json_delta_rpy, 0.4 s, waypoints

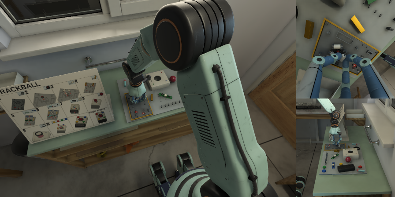R 452 123 51, -1 0 -100, -100 1 1, 7, tips 0 -20 147, 7 4 147, -5 4 148. Base. Head -17 57. Camera 46 189 698, 52 -16 -84, -30 -95 0

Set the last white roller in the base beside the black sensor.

{"arm": {"position": {"x": 0.3, "y": 0.7, "z": -2.5}, "rotation": {"roll": 0.1, "pitch": 0.0, "yaw": 0.4}, "grip": 0.00, "thumb": {"thumb_x": 0.0, "thumb_y": 5.3, "thumb_z": -1.9}, "index": {"index_x": -5.5, "index_y": -2.6, "index_z": -3.3}, "middle": {"middle_x": 7.2, "middle_y": -4.8, "middle_z": -4.1}}}
